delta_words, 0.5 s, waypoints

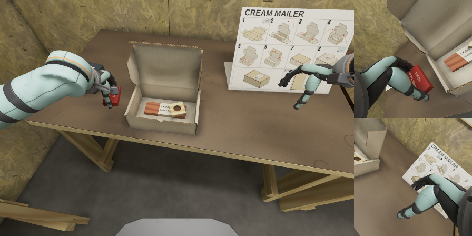R 307 335 311, -20 98 -5, -6 4 100, 70, tips 13 -2 105, 18 80 106, 3 81 105. L -208 393 363, 1 100 5, 6 5 -100, 66, tips 13 3 105, 18 -75 106, 3 -76 105. Base. Head 0 45. Camera 1310, 0 82 57, 100 0 0

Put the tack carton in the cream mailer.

R away 1 tipaway 0 close 1t500501499i500500500m500500500 L right 112 down 20 away 16 tipnear 3 ccw 8 close 15t500491501i500506500m500505500 B500500500 E498500
